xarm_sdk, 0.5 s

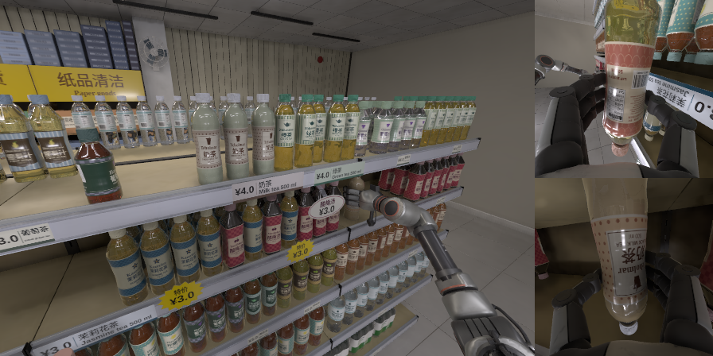R 673 -733 1288, 95 -26 -16, 27 96 0, 51, tips 0 -34 144, 23 33 147, 0 34 146, -23 35 146. L 486 154 1145, 36 -92 -16, 93 37 0, 49, tips 0 36 145, 23 -30 146, 0 -31 146, -23 -32 146. Base. Camera 133 -43 1650, 83 -44 -35, -47 -88 0
right.set_servo_cartesian([673.4, -732.9, 1288.4, 179.0, 80.5, 163.7])
right.set_gripper_position(343)
right.move_thumb(0.0, -34.5, 144.4)
right.move_index(23.0, 33.1, 146.6)
right.move_middle(0.0, 34.1, 146.3)
right.move_ring(-23.0, 35.2, 146.2)
left.set_servo_cartesian([486.5, 154.2, 1145.3, -179.6, 80.9, 111.9])
left.set_gripper_position(330)
left.move_thumb(0.0, 35.9, 144.6)
left.move_index(23.0, -30.4, 146.5)
left.move_middle(0.0, -30.8, 146.5)
left.move_ring(-23.0, -31.7, 146.2)
base.move(0.0, 0.0, 0.0)

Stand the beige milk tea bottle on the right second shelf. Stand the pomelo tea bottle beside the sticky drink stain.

right.set_servo_cartesian([672.6, -732.5, 1287.6, 179.0, 80.5, 163.7])
right.set_gripper_position(528)
right.move_thumb(0.0, -51.5, 144.5)
right.move_index(23.0, 47.9, 146.6)
right.move_middle(0.0, 48.9, 146.3)
right.move_ring(-23.0, 50.2, 146.2)
left.set_servo_cartesian([486.2, 154.2, 1146.6, -179.8, 80.9, 111.7])
left.set_gripper_position(231)
left.move_thumb(0.0, 11.8, 138.0)
left.move_index(23.0, -17.3, 143.7)
left.move_middle(0.0, -17.7, 143.7)
left.move_ring(-23.0, -18.5, 143.5)
base.move(0.0, -0.1, 0.0)
